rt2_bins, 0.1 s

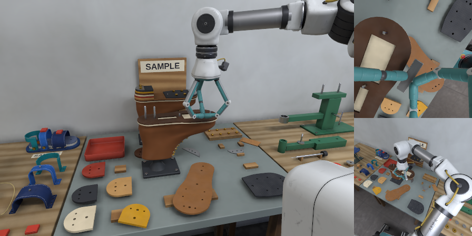R 550 -20 199, 0 -1 -100, -98 21 0, 8, tips 0 -17 167, 2 5 166, -8 5 165. Base. Camera -33 283 485, 87 -32 -38, -34 -94 0

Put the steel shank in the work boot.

0 139 142 128 128 127 130 254 128 128 128 128 128 128 128 128 128 128 128 128
